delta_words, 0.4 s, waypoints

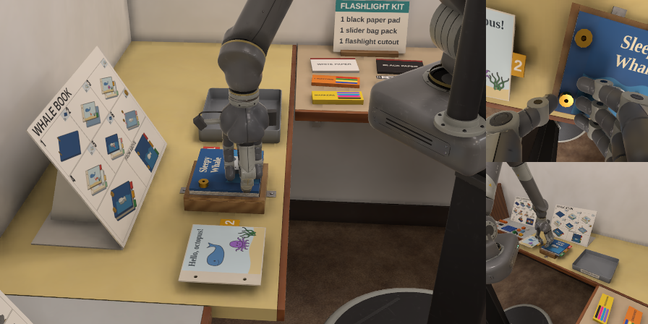R -3 724 1132, 0 100 0, -10 0 99, 24, tips 0 -25 176, 30 22 178, 0 23 178, -30 23 178. Base. Camera 804, -1 52 85, 100 1 0

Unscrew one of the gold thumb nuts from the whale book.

R right 1 cw 53 open 1t500501500i500500500m500500500r500500500 B500500500
